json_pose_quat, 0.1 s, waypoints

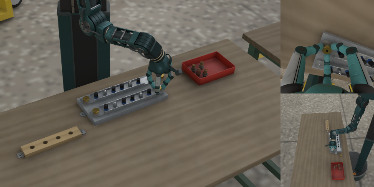R 278 304 43, 0 0 -100, 29 -96 0, 25, tips 0 -21 152, 18 10 153, -18 10 152. Base. Camera 1784 60 1229, -77 9 -63, 8 100 4
{"arm": {"position": [0.278, 0.304, 0.043], "rotation": [0.000, 0.989, 0.148, 0.000], "gripper": 0.025, "thumb": [0.000, -0.021, 0.152], "index": [0.018, 0.010, 0.153], "middle": [-0.018, 0.010, 0.152]}, "base": [0.000, 0.000, 0.000]}

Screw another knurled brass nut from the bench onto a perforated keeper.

{"arm": {"position": [0.278, 0.305, 0.044], "rotation": [0.001, 0.920, 0.392, 0.000], "gripper": 0.028, "thumb": [0.000, -0.022, 0.152], "index": [0.019, 0.011, 0.153], "middle": [-0.019, 0.011, 0.152]}}
